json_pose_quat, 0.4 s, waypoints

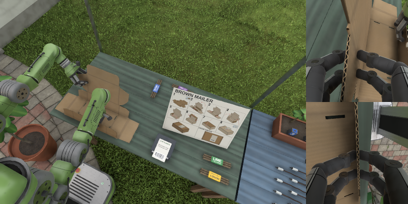R 438 -65 53, -34 17 -92, -94 0 35, 0, tips 19 -5 144, 18 7 144, -18 8 141, -18 -4 144. L 625 109 137, -7 -69 -73, -95 -17 25, 0, tips 18 5 139, 18 -8 140, -18 -9 140, -18 4 138. Base. Camera 201 -523 1079, 45 17 -88, 42 -91 3
{"right": {"position": [0.438, -0.065, 0.053], "rotation": [0.064, 0.683, -0.705, -0.183], "gripper": 0.000, "thumb": [0.019, -0.005, 0.144], "index": [0.018, 0.007, 0.144], "middle": [-0.018, 0.008, 0.141], "ring": [-0.018, -0.004, 0.144]}, "left": {"position": [0.625, 0.109, 0.137], "rotation": [0.316, 0.741, -0.560, 0.194], "gripper": 0.000, "thumb": [0.018, 0.005, 0.139], "index": [0.018, -0.008, 0.140], "middle": [-0.018, -0.009, 0.140], "ring": [-0.018, 0.004, 0.138]}, "base": [0.000, 0.000, 0.000]}

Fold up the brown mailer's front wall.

{"right": {"position": [0.453, -0.064, 0.037], "rotation": [0.142, 0.658, -0.692, -0.260], "thumb": [0.018, 0.020, 0.128], "index": [0.018, -0.032, 0.117], "middle": [-0.018, -0.020, 0.126], "ring": [-0.018, 0.033, 0.115]}, "left": {"position": [0.626, 0.107, 0.130], "rotation": [0.319, 0.742, -0.557, 0.192], "thumb": [0.018, 0.000, 0.136], "index": [0.019, 0.007, 0.131], "middle": [-0.017, 0.011, 0.129], "ring": [-0.017, -0.011, 0.132]}}
